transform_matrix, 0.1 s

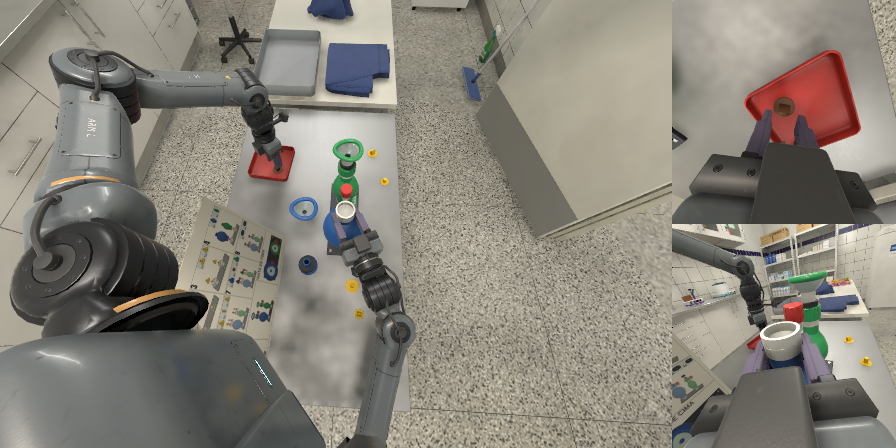R 383 224 953, 33 95 0, 95 -33 0, 47. L 384 598 799, 0 0 -100, -2 100 0, 34. Base. Head 49 67. Camera 198 44 1507, 25 29 -92, 76 -65 0
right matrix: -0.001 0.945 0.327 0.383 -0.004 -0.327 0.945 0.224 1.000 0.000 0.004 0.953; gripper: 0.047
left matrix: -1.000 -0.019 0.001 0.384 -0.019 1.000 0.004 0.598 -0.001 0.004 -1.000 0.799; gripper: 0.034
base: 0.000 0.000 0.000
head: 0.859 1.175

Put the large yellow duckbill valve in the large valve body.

right matrix: -0.003 0.945 0.327 0.383 -0.003 -0.327 0.945 0.224 1.000 0.002 0.004 0.953; gripper: 0.037
left matrix: -0.994 -0.106 0.020 0.395 -0.106 0.994 0.001 0.589 -0.020 -0.002 -1.000 0.805; gripper: 0.038
head: 0.857 1.175
